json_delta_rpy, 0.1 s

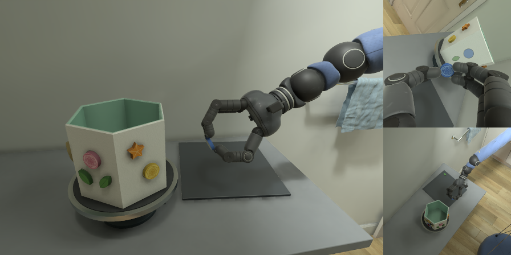R 694 -151 167, 21 87 -45, 65 22 73, 21, tips 0 -24 159, 15 20 160, -15 20 160. Camera 346 129 408, 76 -50 -42, -54 -84 2

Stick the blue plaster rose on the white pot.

{"arm": {"position": {"x": 5.8, "y": 12.7, "z": 6.6}, "rotation": {"roll": 4.1, "pitch": -5.6, "yaw": -1.0}, "grip": 0.04}}
